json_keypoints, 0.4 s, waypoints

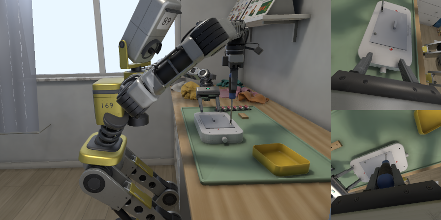R 414 -59 210, 0 0 -100, -14 -99 0, 29. L 368 142 63, 0 -75 -66, -100 0 0, 70. Base. Camera 136 -999 383, 1 96 -27, 100 -2 -2
{"right": {"points": [413.5, -58.8, 330.3, 417.0, -34.3, 210.3, 410.1, -83.1, 210.3]}, "left": {"points": [367.9, 232.3, 142.4, 322.7, 142.2, 63.3, 412.5, 141.8, 63.4]}, "base": [0.0, 0.0, 0.000]}

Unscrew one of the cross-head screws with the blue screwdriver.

{"right": {"points": [413.8, -58.0, 328.4, 405.8, -50.9, 208.4, 420.5, -64.9, 208.3]}, "left": {"points": [367.6, 231.3, 135.8, 322.0, 142.5, 55.4, 411.9, 141.9, 55.5]}, "base": [-0.1, 0.0, 0.000]}
